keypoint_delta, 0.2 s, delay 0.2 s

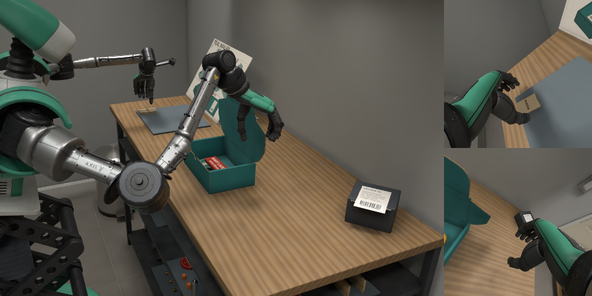R 94 438 1034, 0 100 0, 97 0 25, 52, tips 15 13 124, 21 80 125, 4 80 125, -13 81 122, -28 83 109. L -306 599 1805, 0 100 -1, 39 -1 -92, 72, tips 15 -4 124, 21 -91 126, 4 -91 125, -13 -91 122, -28 -92 108. Base. Camera 1452, 0 42 91, 100 -1 0

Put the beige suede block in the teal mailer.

R500500500504500501495500499t500500500i500500500m500500500r500501500l500500500 L502520495497499505504499494t500496500i500503500m500504500r500505500l500507501 B500500500
